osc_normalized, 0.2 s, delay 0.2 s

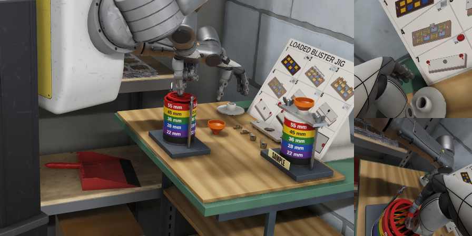R 519 62 182, -1 1 -100, 89 46 0, 1, tips 17 38 134, 17 62 135, 7 49 67, -11 47 60. L 878 152 73, 6 -1 -100, -99 13 -6, 97, tips 9 5 134, 25 -108 136, 7 -109 135, -11 -108 131. Base. Camera -668 -1013 685, 69 63 -34, 69 -72 6

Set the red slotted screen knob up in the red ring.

[0.002, -0.005, -0.059, 0.000, 0.000, 0.000, 1.00, 0.000, 0.000, 0.000, 0.000, 0.000, 0.000, 0.000, 0.000, 0.000, 0.000, 0.000, 0.000, -0.003, 0.001, -0.045, 0.000, 0.000, 0.000, -0.30, 0.001, -0.038, -0.001, 0.000, 0.048, -0.001, 0.000, 0.044, 0.000, -0.006, 0.042, 0.000, 0.000, 0.000, 0.000]
